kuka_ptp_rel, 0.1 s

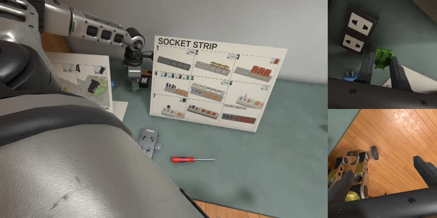R joints 27 106 -4 129 -64 99 -143, 270 -353 1141, 0 0 -100, 0 -100 0, 110. L joints 87 79 -119 89 -94 66 -23, 346 503 850, -12 8 -99, -57 -82 0, 28. Torso joints 465. Base. Head 46 53. Camera 92 53 1330, 42 43 -80, 72 -70 0

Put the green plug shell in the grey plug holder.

R: PTP_REL {A1 -0.07, A2 0.00, A3 0.06, A4 -0.02, A5 0.00, A6 0.00, A7 0.00}
L: PTP_REL {A1 0.46, A2 2.03, A3 0.74, A4 1.41, A5 0.42, A6 0.98, A7 4.50}
L: GRIP(21.8)
